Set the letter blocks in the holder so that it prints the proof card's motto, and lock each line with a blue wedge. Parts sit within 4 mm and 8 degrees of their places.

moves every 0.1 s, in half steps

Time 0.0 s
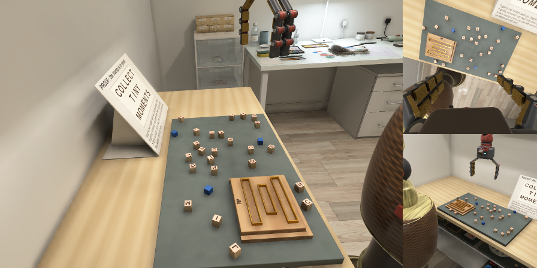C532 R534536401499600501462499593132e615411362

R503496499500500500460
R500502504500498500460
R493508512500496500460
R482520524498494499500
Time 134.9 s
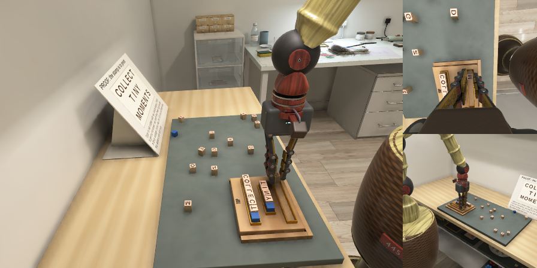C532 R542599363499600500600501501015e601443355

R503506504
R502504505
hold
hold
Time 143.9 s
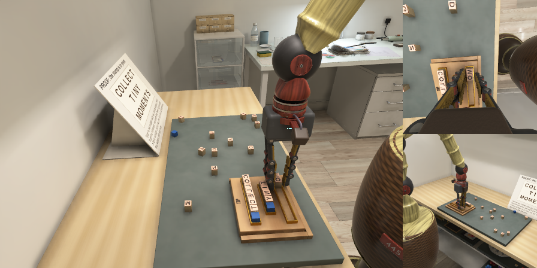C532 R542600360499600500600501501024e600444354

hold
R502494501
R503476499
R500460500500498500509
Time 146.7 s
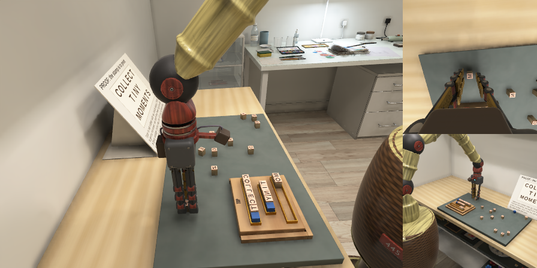C532 R488604349500600500500500600032e567464349

R503510499
R503500499
hold
hold
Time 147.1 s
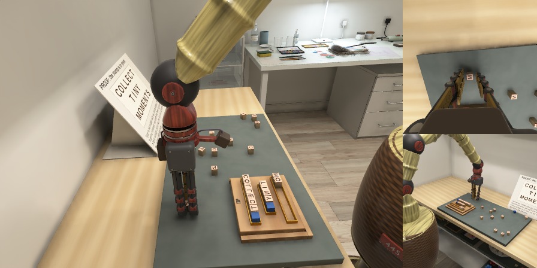C532 R488605349499600500500500600032e566464349

R503498499500502500468
hold
hold
hold
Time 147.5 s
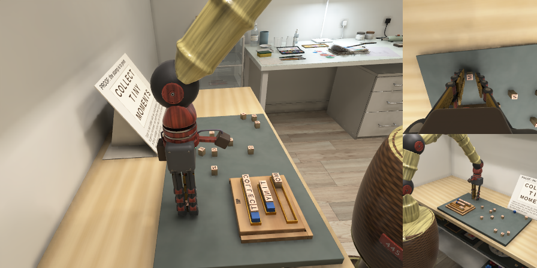C532 R488605349500600500501500600026e566465349

hold
hold
hold
hold
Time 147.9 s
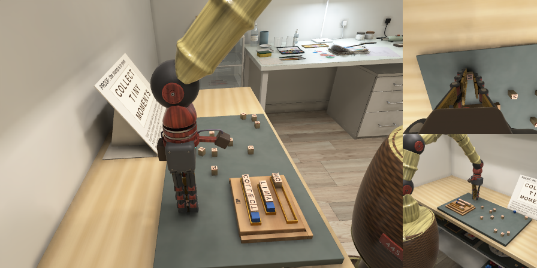C532 R488605349500600500501500600015e566465349

hold
hold
hold
hold
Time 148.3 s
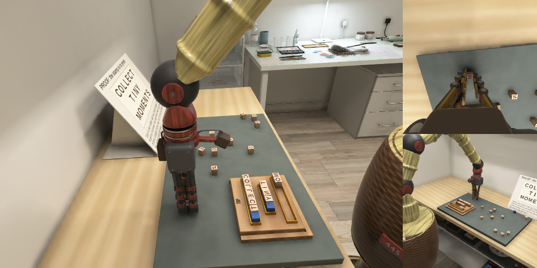C532 R488605349500600500501500600015e566465349

R501470498
R503448499
R513450500502510501500
R531472501500522500500
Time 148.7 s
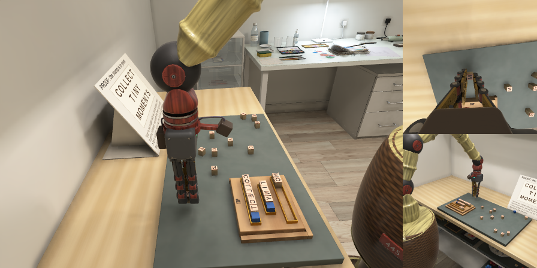C532 R490598349499600501506499600015e570460349

R547470501500538500500
R563458502500554500500
R582466504500570500500
R596484504501580498500
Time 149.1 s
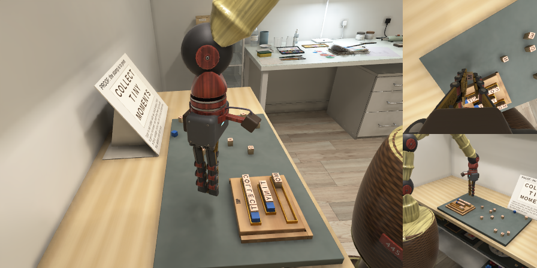C532 R504592350498600500546500589015e581452349

R602496506503584495500
R600496505508586490500
R600496505508586489500
R598496504508584486500
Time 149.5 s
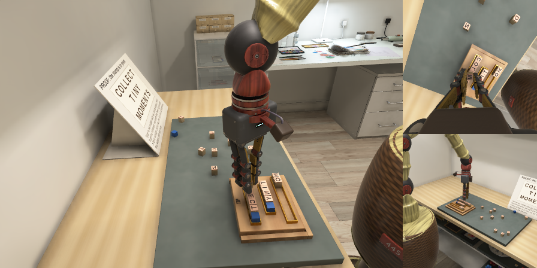C532 R525592351505600503589494546015e592446349

R591498504506576485500
R575498505503564486500
R555502503501548485500
R538502502500532487500
